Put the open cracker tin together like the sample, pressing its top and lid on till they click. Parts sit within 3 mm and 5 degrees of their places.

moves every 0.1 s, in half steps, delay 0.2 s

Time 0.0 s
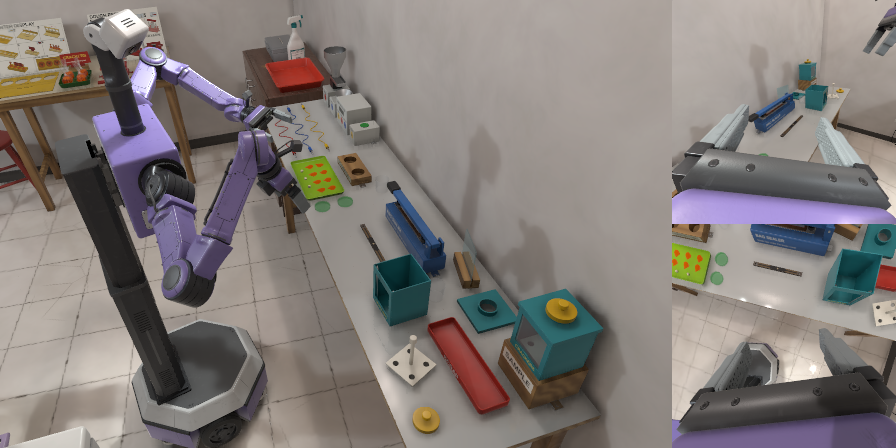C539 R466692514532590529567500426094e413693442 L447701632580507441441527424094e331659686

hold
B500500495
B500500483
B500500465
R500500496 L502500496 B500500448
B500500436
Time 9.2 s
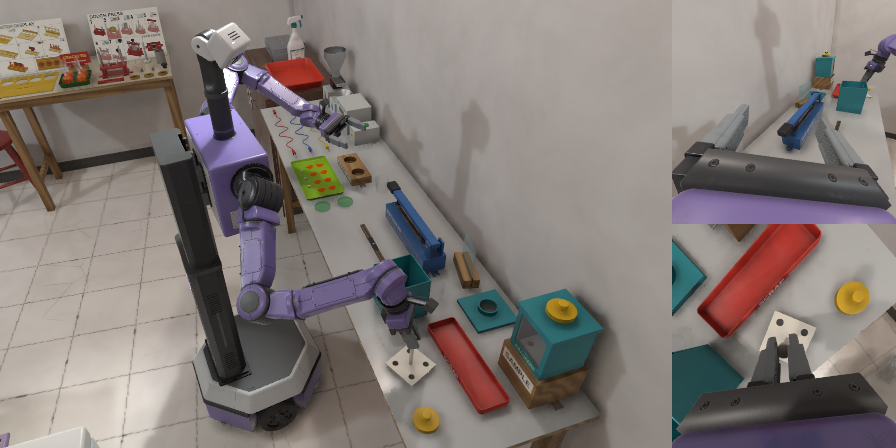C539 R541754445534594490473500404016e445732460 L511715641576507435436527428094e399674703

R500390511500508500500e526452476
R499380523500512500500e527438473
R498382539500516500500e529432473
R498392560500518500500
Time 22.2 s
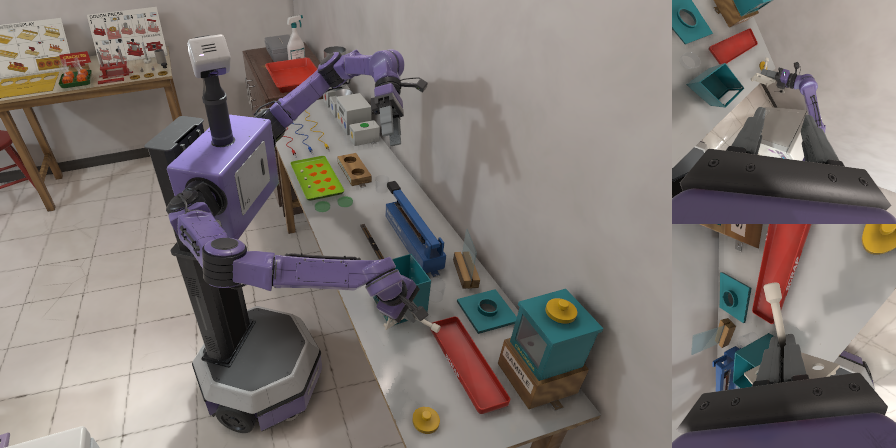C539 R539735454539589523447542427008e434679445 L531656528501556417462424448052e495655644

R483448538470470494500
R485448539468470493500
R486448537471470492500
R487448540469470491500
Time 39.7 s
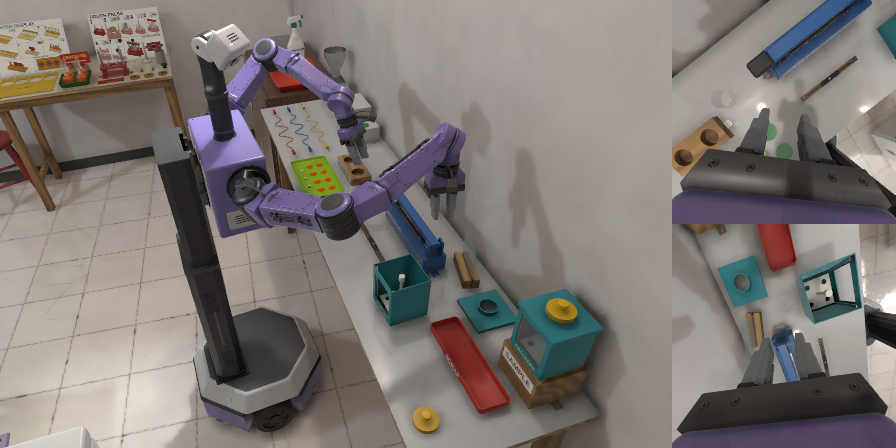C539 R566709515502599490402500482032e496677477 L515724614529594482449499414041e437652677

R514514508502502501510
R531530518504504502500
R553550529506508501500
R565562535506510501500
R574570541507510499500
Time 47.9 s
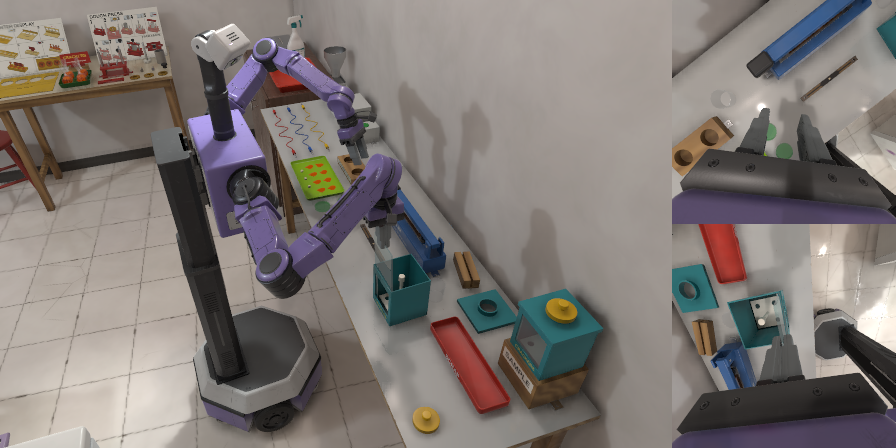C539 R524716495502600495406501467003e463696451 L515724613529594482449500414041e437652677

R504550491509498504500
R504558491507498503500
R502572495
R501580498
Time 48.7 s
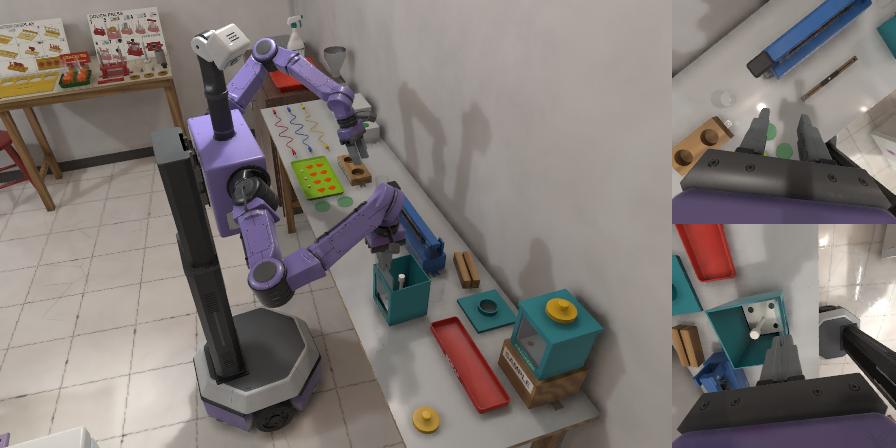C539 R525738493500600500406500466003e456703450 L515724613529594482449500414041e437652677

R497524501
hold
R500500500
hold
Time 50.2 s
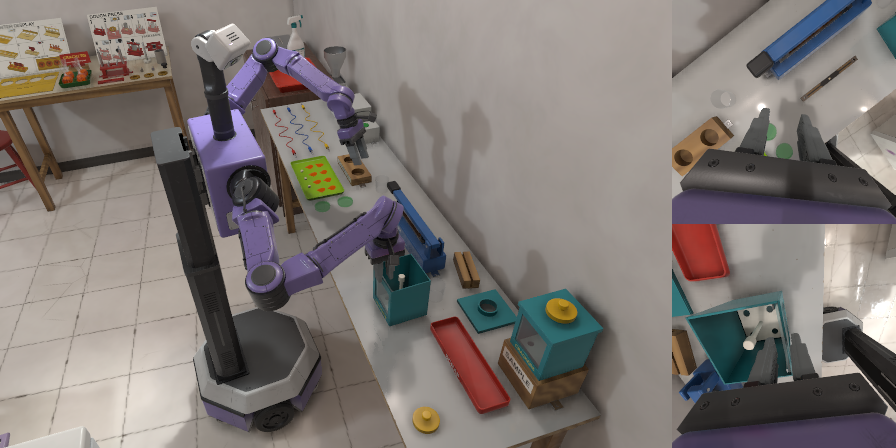C539 R525743493500600500406500465022e455704449 L515724613529594482449500414041e437652677

R567458496491466496540
R589474495490460493540
R596488494488458493528
R599498493489458491500
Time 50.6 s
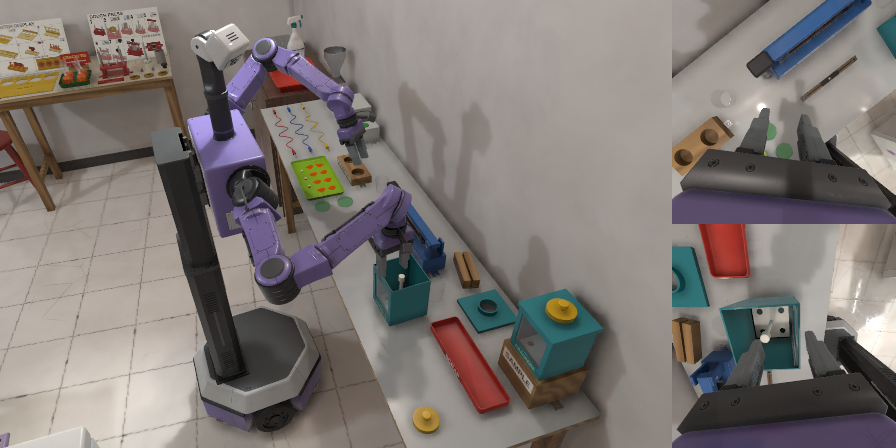C539 R535735492503600496414500449067e464699451 L515724614529594482449500414041e437652677

R599502493490456489500
R599506493490456489500
R598512495490456487500
R600516496490458487500
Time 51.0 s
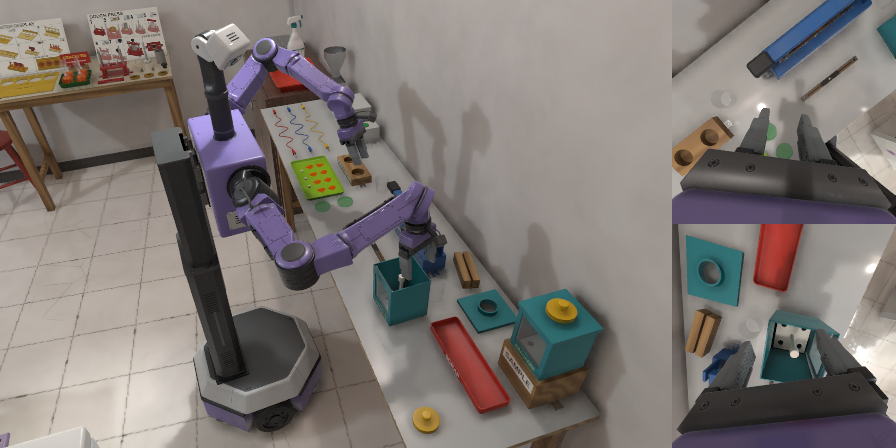C539 R553735491509599491430500428086e475692456 L515724613529594482449500414041e437652677

R598520495491458485500
R598522495493458486500
R596526496493456486500e543496532
R595530498493456486500e541498535
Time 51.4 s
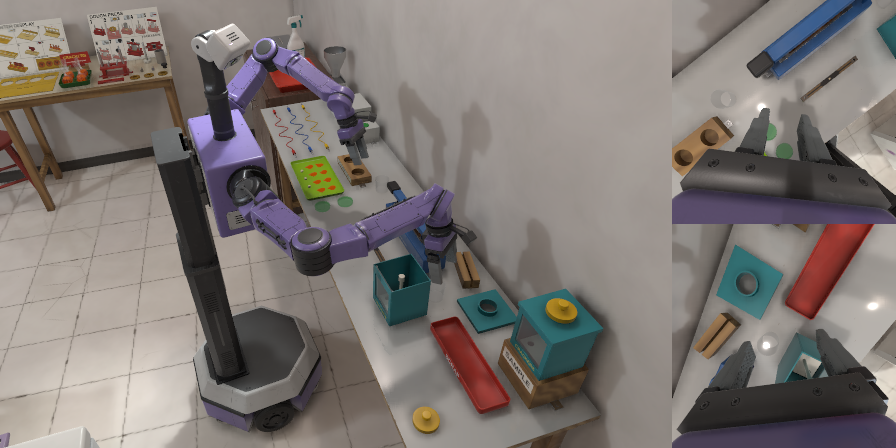C539 R570738490519598489451500413086e483687462 L515724613529594482449500414041e437652677

R595536498494456484500e541504535
R593540497496458483500
R589544497498458484500
R579554499498458484500
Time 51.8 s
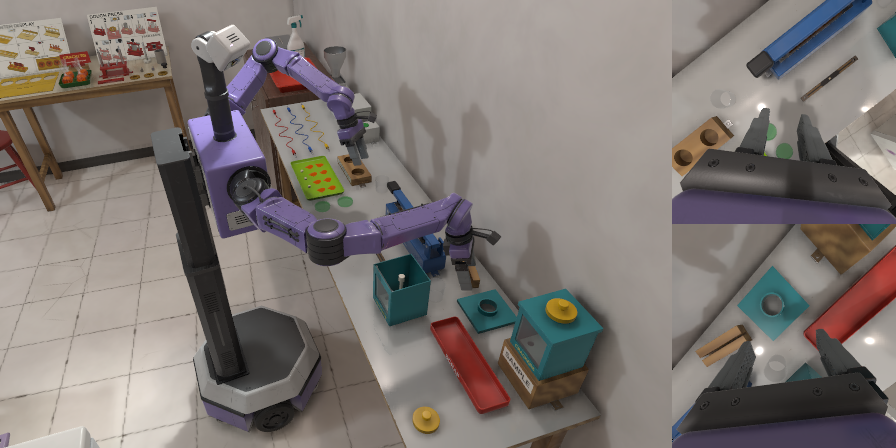C539 R587744490529595493475500403086e491687468 L515723614529594482449500414041e437652677

R570562500498458484500
R553562499497464486500
R536554498498470488500
R518534499
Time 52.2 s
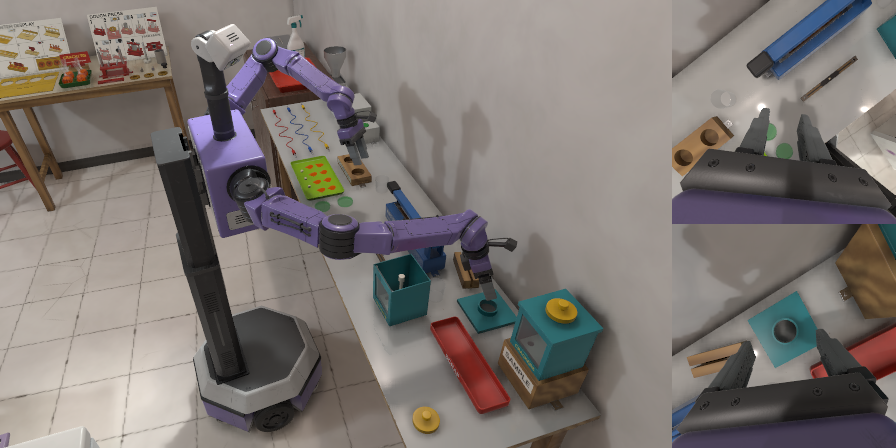C539 R600754490538593500500500400086e497690475 L515724613529594482449500414041e437652677

hold
R502502501501498498500
hold
hold
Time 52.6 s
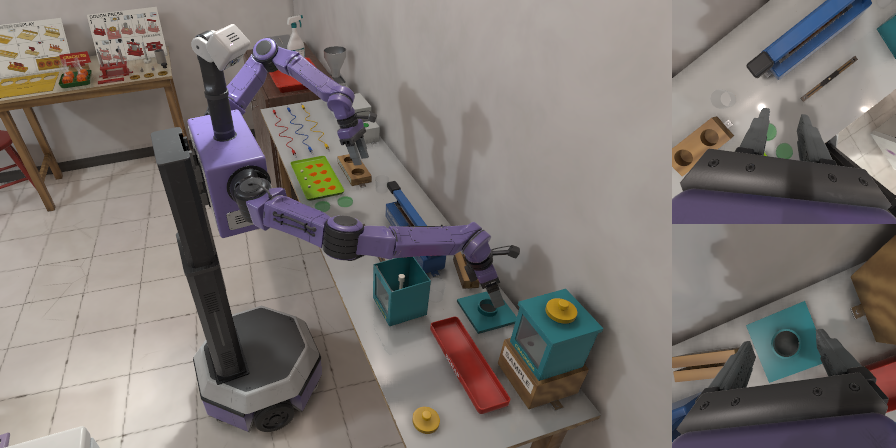C539 R602758490540592503508500400086e498692476 L515724613529594482449500414041e437652677

R498524499
R497548501
R497568501
R499570502
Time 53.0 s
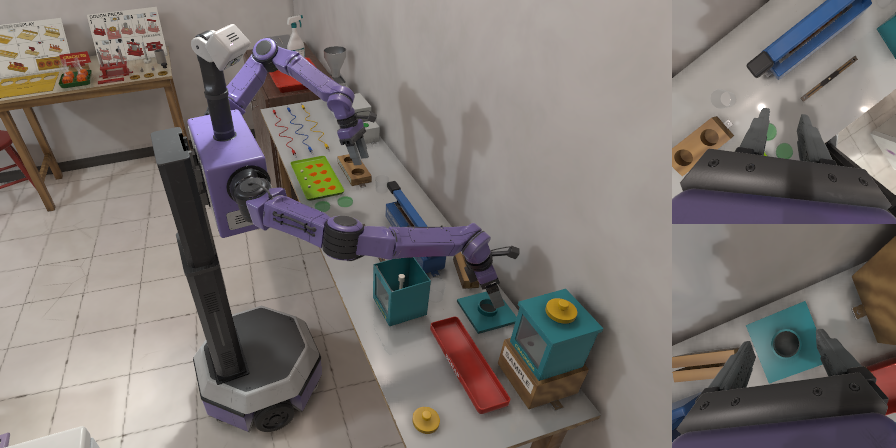C539 R602762490540591503508500400086e499693477 L515724613529594482449500414041e437652677

R499560502
R499544502
R500524500
hold
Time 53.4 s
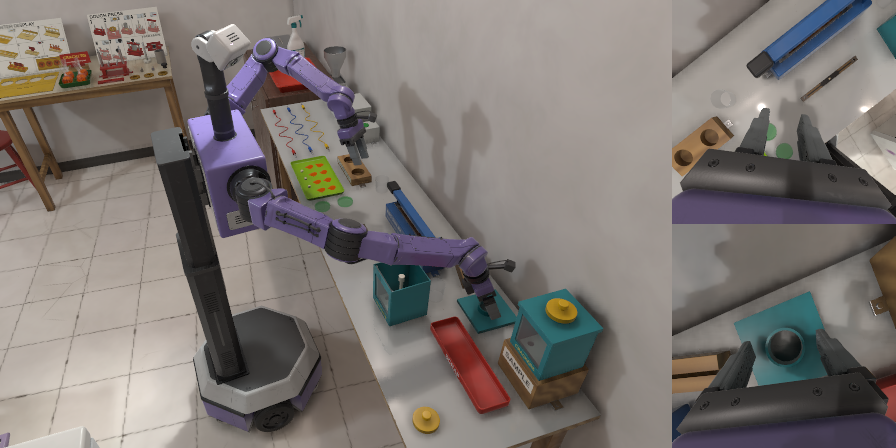C539 R602773490540592503508500400086e500697479 L515724613529594482449500414041e437652677

hold
hold
R500498500501500498460
R498498499501500498460
R498500499500500500460
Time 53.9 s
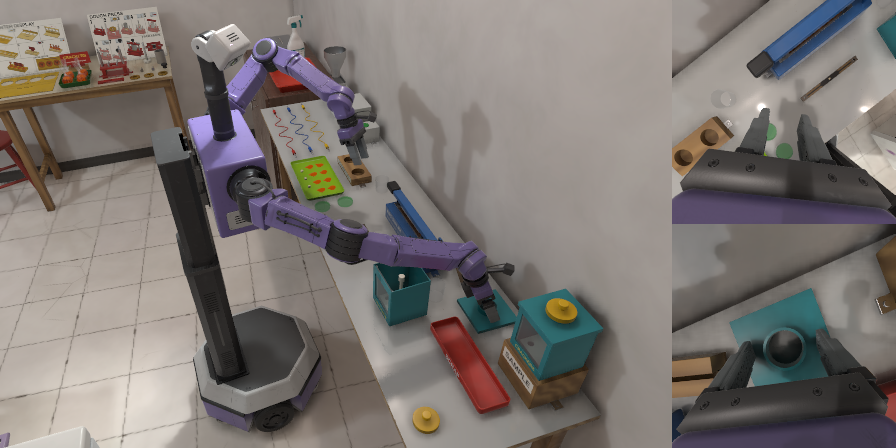C539 R602774490540591503508500400086e501697479 L515724613529594482449500414041e437652677

R500500500500500500460
R499496502500500500490
R499472502500500500490
R497442501500500500490e490482483
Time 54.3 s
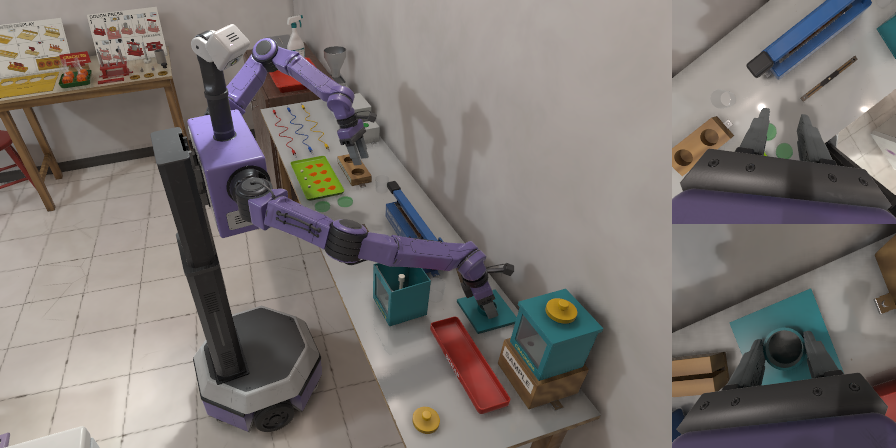C539 R602774490541591503508500400054e500697479 L515724613529594482449500414041e437652677

R494404499e482472472
R486382498e474470465
R470372500503498499500
R452376499
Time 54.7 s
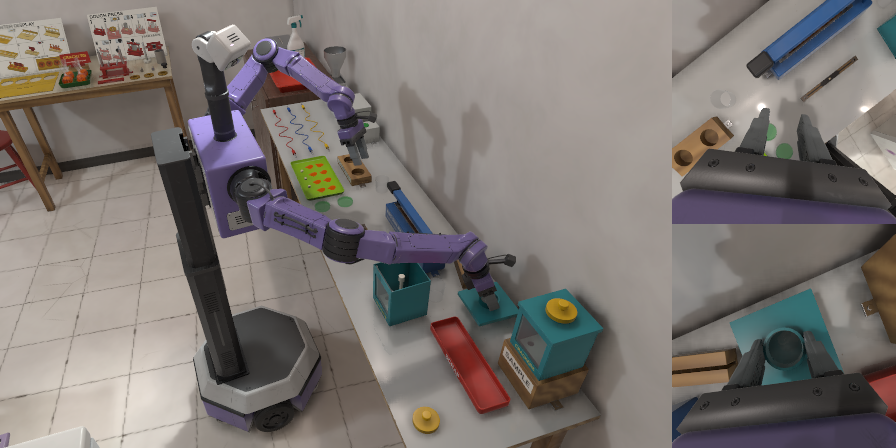C539 R601760490541591503508500400054e497693475 L515723613529594482449499414041e437652677

R432388496503496499500
R415400496
R398418495502498501500
R384434495504498502500
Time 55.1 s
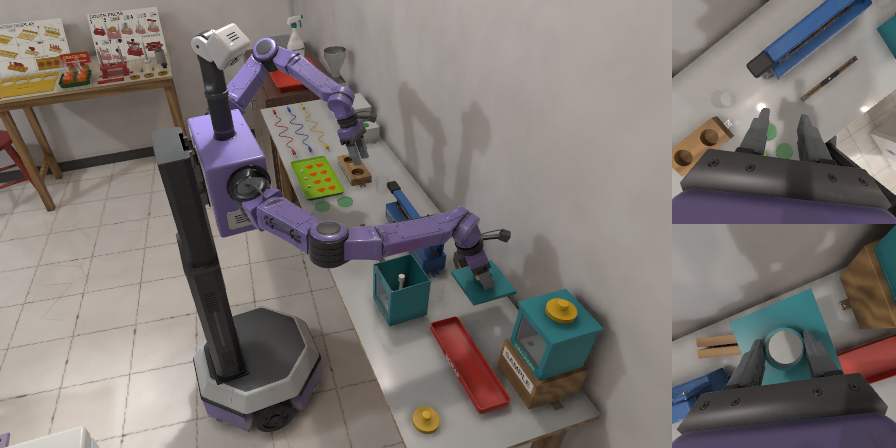C539 R591740490542591505510501400054e487689464 L515724613529594482449499414041e437652677

R376456494504498502500
R370472493504496502500
R367488494502496501500
R365500495502496501500
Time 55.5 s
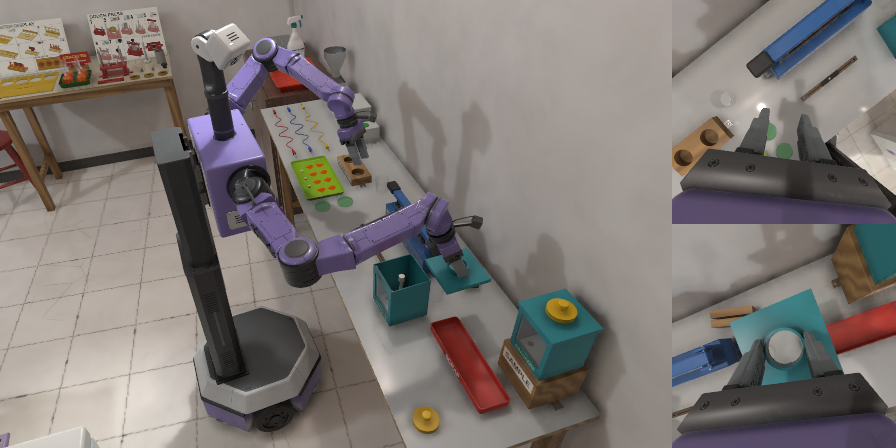C539 R570730489542590507511503401054e470695453 L515724613529594482449499414041e437652677

R365510495502498501500
R369518495504498502500
R387520494504498502500
R410522496
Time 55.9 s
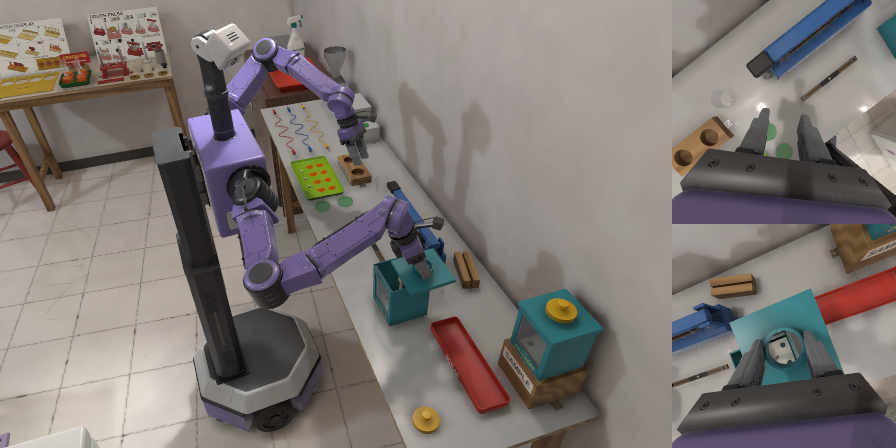C539 R546731488543590509513504401054e449705449 L515724613529594482449499414041e437652677

R446514498
R476508500
hold
hold
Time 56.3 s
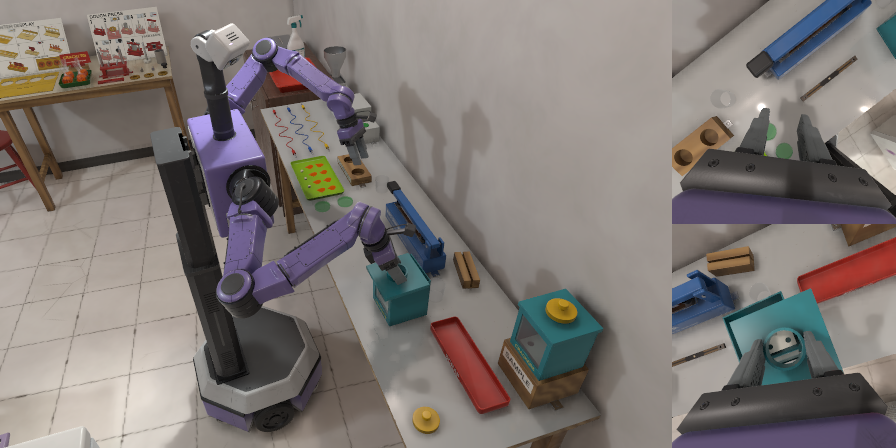C539 R534734487543590510513505401054e438710449 L515723613529594482449500414041e437652677

hold
R508504521501498498500
R517510540
R524512554
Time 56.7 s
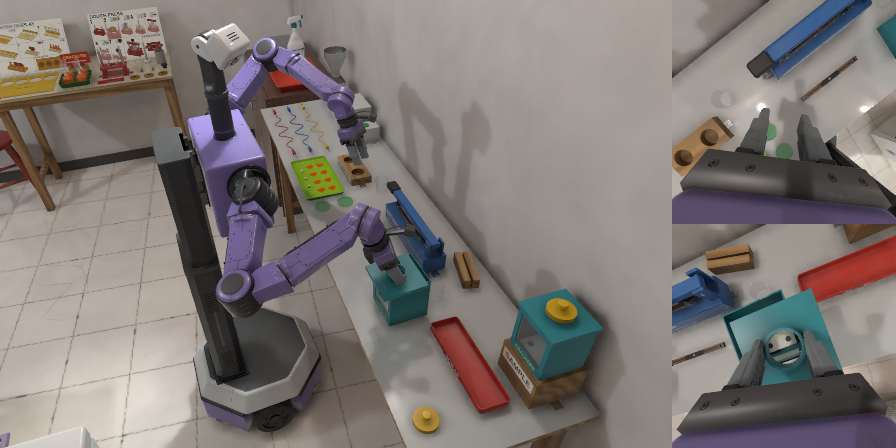C539 R535734488542590511514505401054e438710449 L515724613529594482449500414041e437652677

R523512547
R515510535
R507510518
R500510509
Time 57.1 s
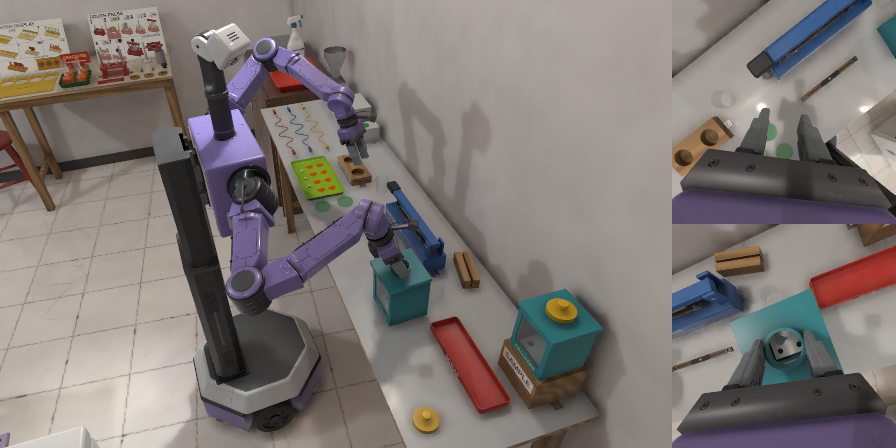C539 R539737496543590511514505401054e445707448 L515724614529594482449499414041e437652677

R501510503
R501508503
R502504505
R503502508
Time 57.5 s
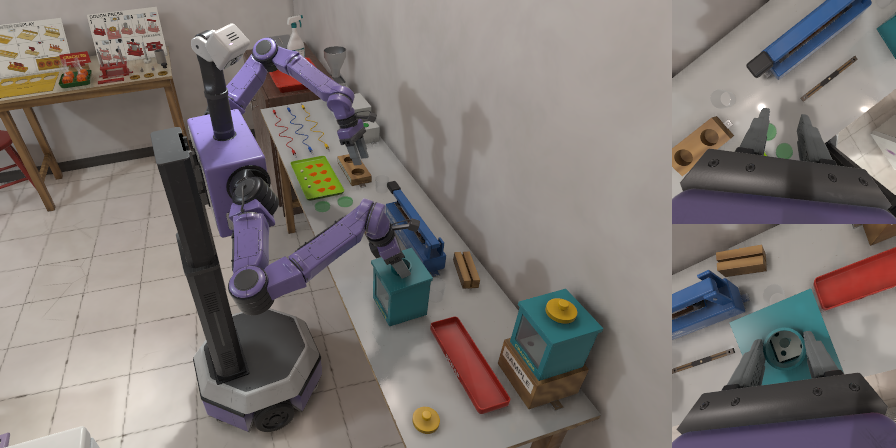C539 R539738497543590511514505401054e446707448 L515724613529594482449500414041e437652677

R503500508498500499500
R502502505497500501500
R501504503495500502500
R499506502495500502500
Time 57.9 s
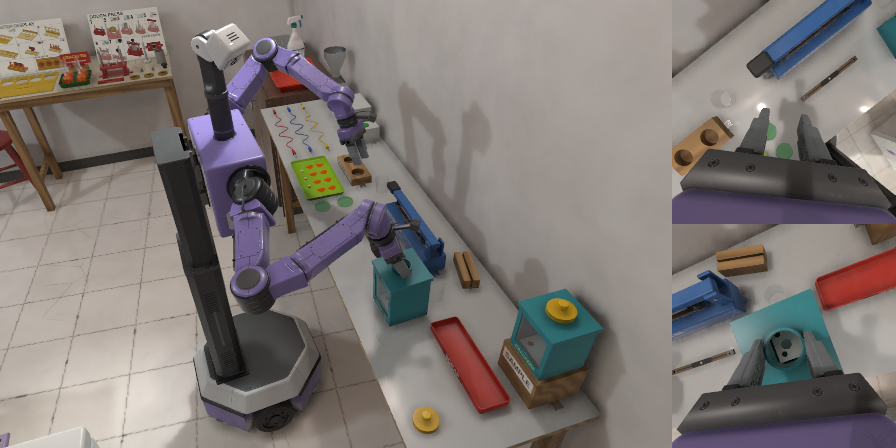C539 R540739498543590510514504401054e447706448 L515724613529594482449500414041e437652677

R499506502495500502500
R499506502495500502500
hold
R500502500497500501500
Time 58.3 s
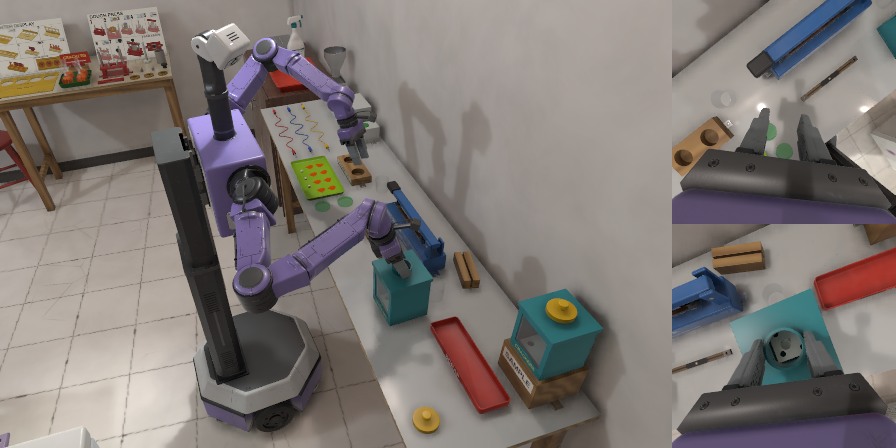C539 R540740498541591507514501401054e448705448 L515724613529594482449500414041e437652677

R500500500
hold
hold
hold
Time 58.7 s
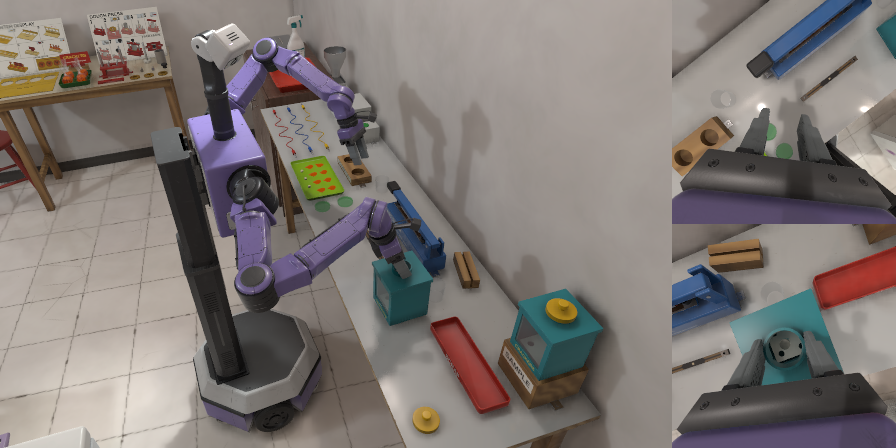C539 R540741499541591506514500401054e449705448 L515724613529594482449500414041e437652677

R500510500
R500520500
R498526499
R498532499
R498534499
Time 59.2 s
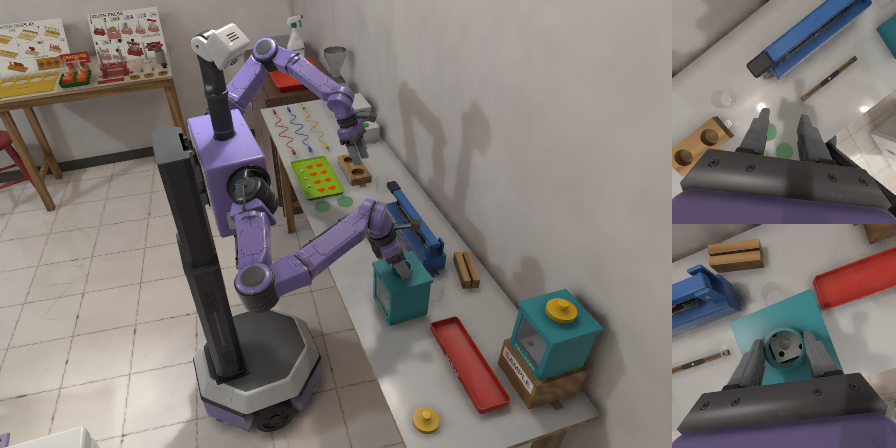C539 R540741499542591506514500401054e449705448 L515723614529594482449500414041e437652677

R498530499
R500516500
R500502500
R500500500
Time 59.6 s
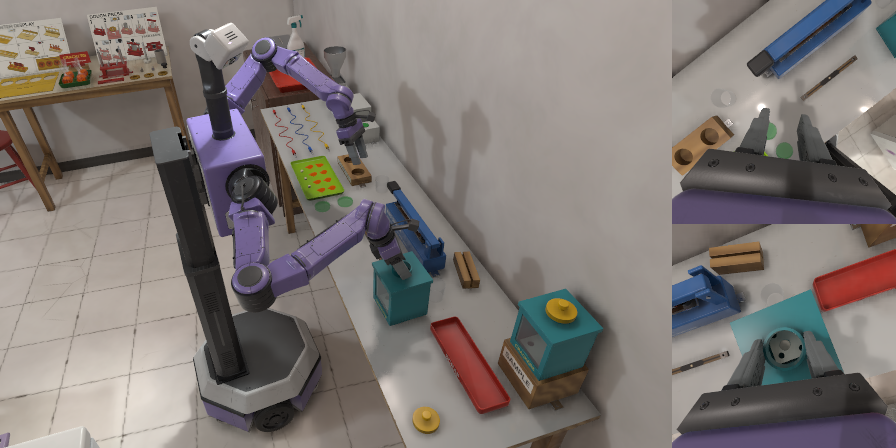C539 R540741498544590506514499401054e448705448 L514723614530594482449500414041e437652677

hold
hold
hold
R497500501500500504500
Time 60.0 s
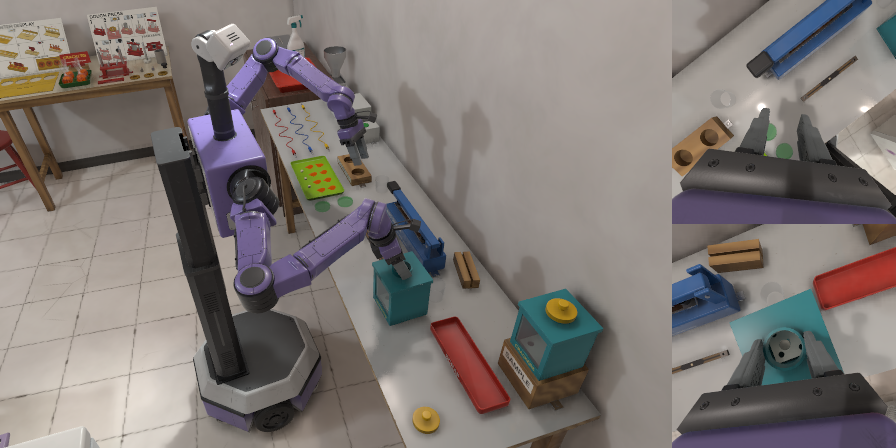C539 R540741498542591506514500401054e448705448 L515724613529594482449500414041e437652677

hold
hold
hold
hold
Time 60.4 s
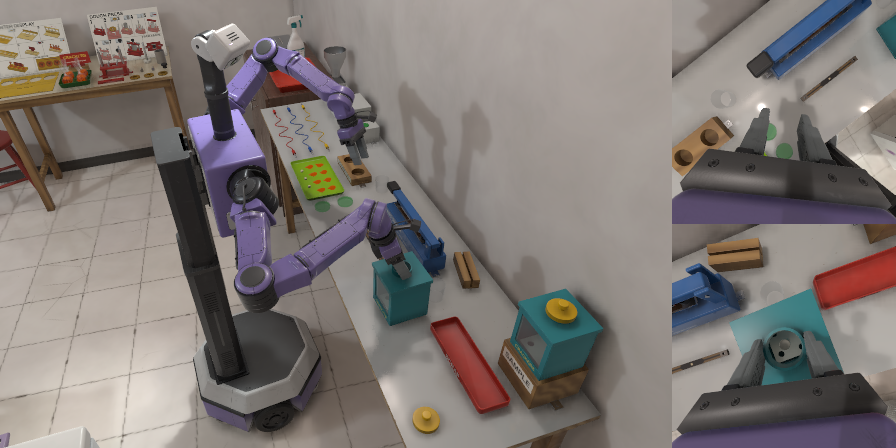C539 R540741498541591506514500401054e449705448 L515724613529594482449500414041e437652677

hold
R500500500500500500522
hold
hold
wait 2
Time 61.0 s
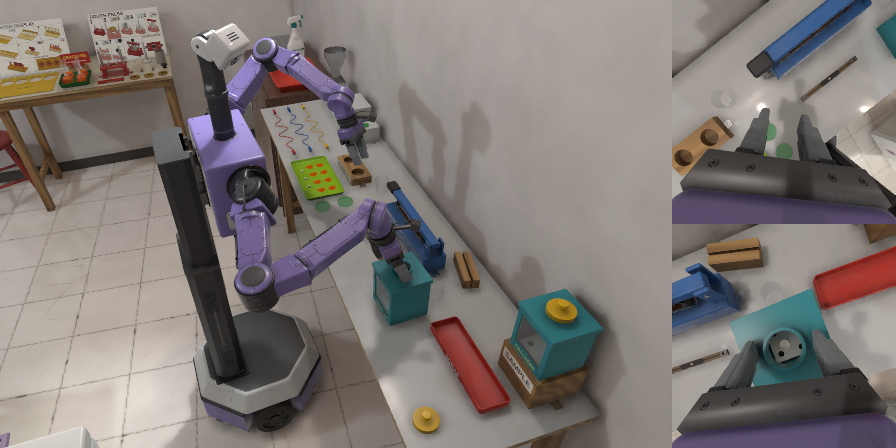C539 R540741498541591506514500401076e449705448 L515724613529594482449500414041e437652677

hold
R498472499
R500448491500504500497
R503438453500514500500
R507452414500524500500
R509472380500532500500
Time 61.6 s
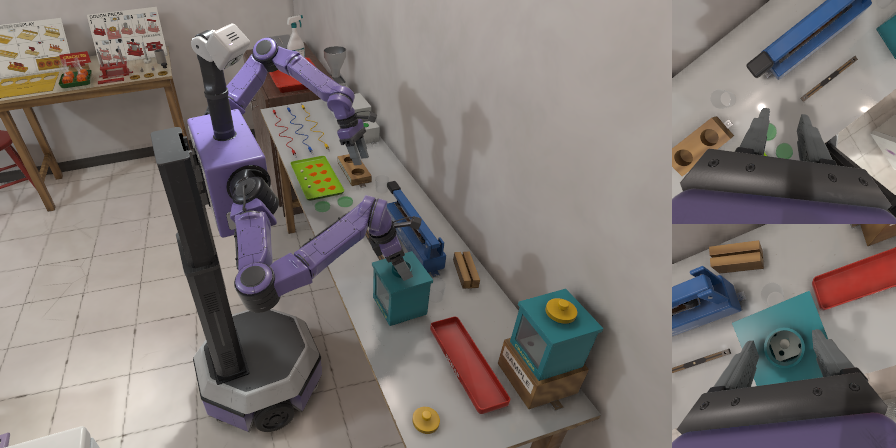C539 R540736498541591505513500401073e449704448 L515724613529594482449500414041e437652677

R509490369500534500500
R509504364499534502500
R510512367499532502500
R509516369499532502500
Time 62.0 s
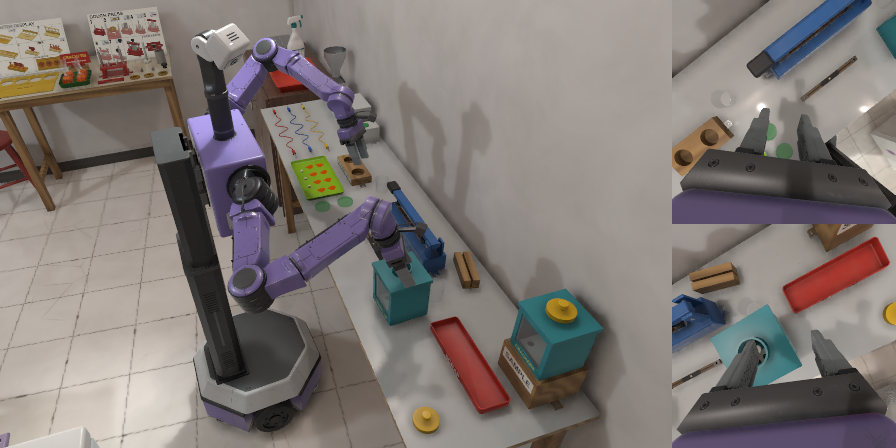C539 R541731477541591498494500400073e444706448 L515724613529594482449500414041e437652677

R509520369500534500500
R507524368498534499500
R507530368498534499500
R508534371498532499500
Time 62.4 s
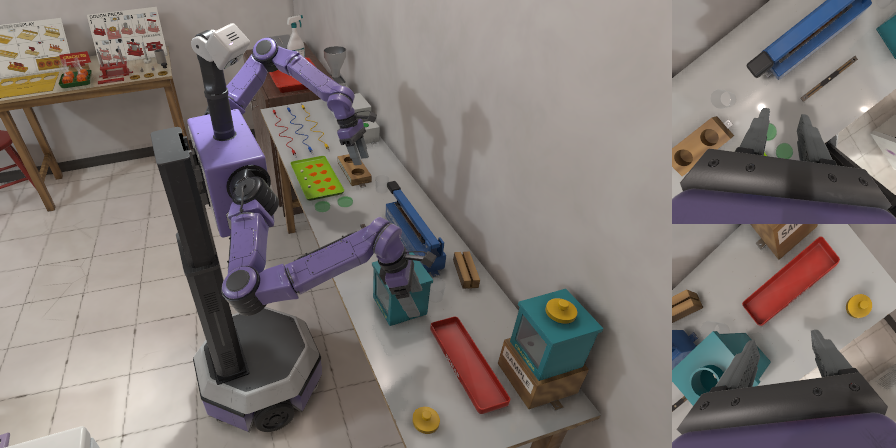C539 R543734454539592490475501403073e441707448 L515724614529594482449499414041e437652677

R508540372498532499500
R509544375498534499500e522504501
R508552377498534499500
R507562383498534499500
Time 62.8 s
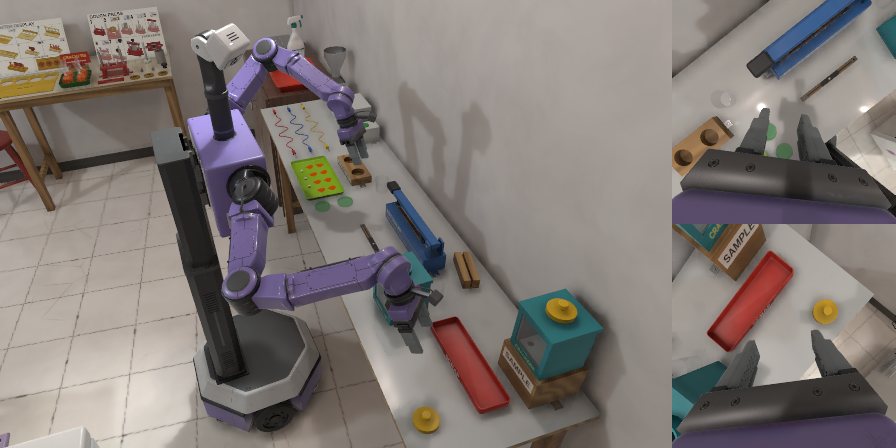C539 R544740431536592483456500410073e443707448 L515724613529594482449500414041e437652677

R507570394498532499500
R505570419498528499500
R504564445498522499500
R503542473
